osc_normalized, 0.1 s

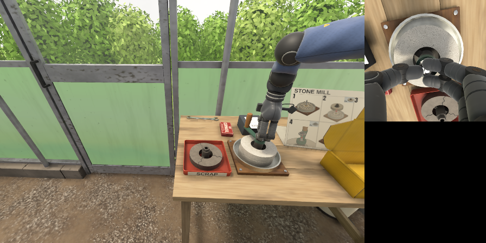R 693 -272 924, -1 0 -100, -99 16 1, 0, tips 0 -14 158, 15 4 158, -15 7 158. Base. Head 7 32. Camera 145 6 1332, 84 10 -54, 12 -99 0

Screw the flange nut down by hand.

[0.000, -0.004, -0.002, -0.004, -0.002, -0.283, 1.00, 0.000, 0.000, 0.000, 0.000, 0.000, 0.000, 0.000, 0.000, 0.000, 0.000, -0.001, 0.001, 0.000, 0.000]
